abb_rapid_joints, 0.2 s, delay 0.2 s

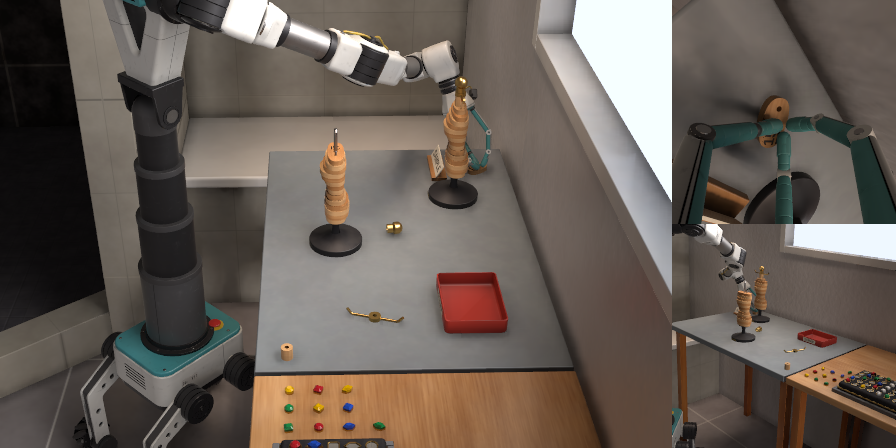R joints 59 29 -80 49 45 -81 144, 669 -473 24, -1 -50 -87, -42 -78 46, 5, tips 0 -8 199, 8 5 200, -8 5 200. Torso joints 483. Base. Camera -1230 -1721 1285, 62 57 -54, 68 -73 0
MoveAbsJ [58.7,29.0,-80.2,48.6,44.8,-81.2,143.7], vmax, fine, tool0;
g_MoveTo 4.9;
Set_thumb [0.0,-8.2,198.9];
Set_index [8.0,4.7,199.8];
Set_middle [-8.0,4.5,199.6];
Set_torso [482.7];
Set_base [0.0,0.0,0.0];

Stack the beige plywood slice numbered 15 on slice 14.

MoveAbsJ [58.8,29.8,-79.8,50.7,44.6,-82.4,144.3], vmax, fine, tool0;
g_MoveTo 11.3;
Set_thumb [0.0,-17.5,202.0];
Set_index [8.2,4.9,199.9];
Set_middle [-7.6,4.9,199.8];
